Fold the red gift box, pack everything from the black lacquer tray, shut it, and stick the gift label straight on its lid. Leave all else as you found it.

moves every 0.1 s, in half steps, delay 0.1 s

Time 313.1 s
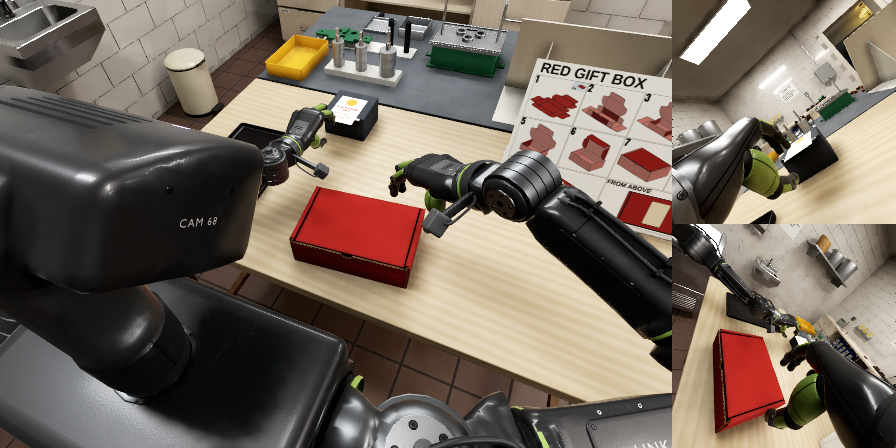C550 R525625358487597520449476582067t515506624i523588626m506588625r490540566l478539559e589600270 L486653452532566568473575440036t515479625i524427625m506427625r490460566l479461559e393636372

L499498498502500499500
hold
hold
L499500498
hold
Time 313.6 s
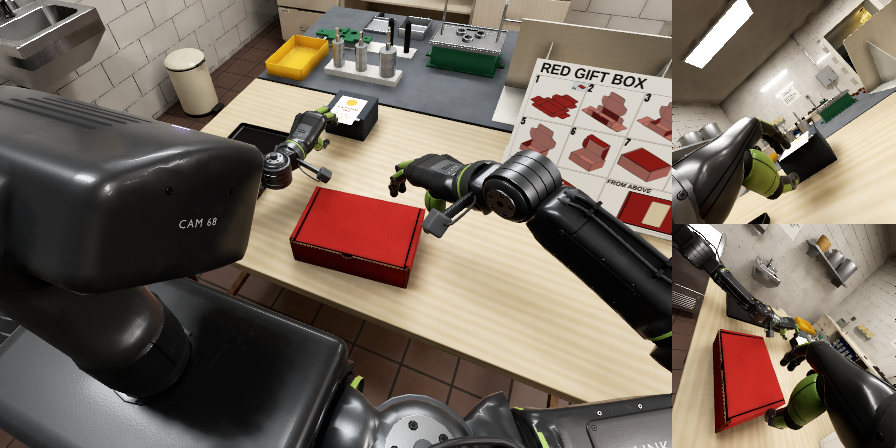C550 R525625358487597520449476582067t515506624i523588626m506588625r490540566l478539559e589600270 L486655454533564569473577442036t515479625i524427625m506427625r490460566l479461559e394638372

hold
L499500498
hold
hold
hold
L508496523t500494500i500505500m500505500
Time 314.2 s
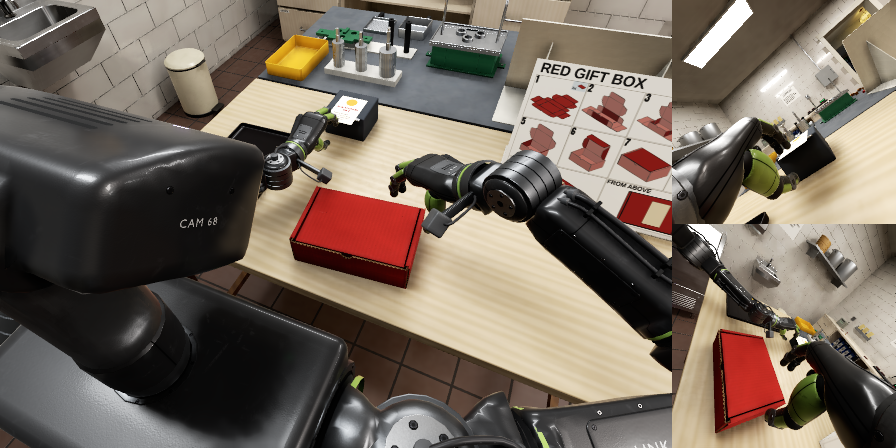C550 R525625358487597520448476582067t515506624i523588626m506588625r490540566l478539559e589600270 L487655454533564569473577442036t515479625i524427625m506427625r490460566l479461559e395638372

L516498547e541488515
L519498555t500494500i500505500m500505500
L520498550t500497499i500501500m500501500
L517498540t501489497i499505499m500505499r500499498l500500499
L513498529t500497499i500502500m500501500r499500500l500501500
